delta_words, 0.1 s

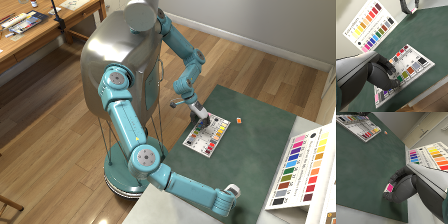R 241 1045 445, 0 100 0, 70 0 71, 27, tips 15 25 124, 21 67 125, 4 68 126. L 156 1038 827, 0 100 0, -85 0 52, 24, tips 15 -27 124, 21 -66 125, 4 -67 125. Base. Camera 1102, 1 75 66, 100 -1 0

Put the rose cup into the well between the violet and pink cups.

R left 2 up 5 away 19 cw 3 close 15t501510498i500493498m500496498 L right 10 up 4 away 3 tipnear 1 cw 2 tipleft 1 open 18t500510500i500490500m500490500 B500500500
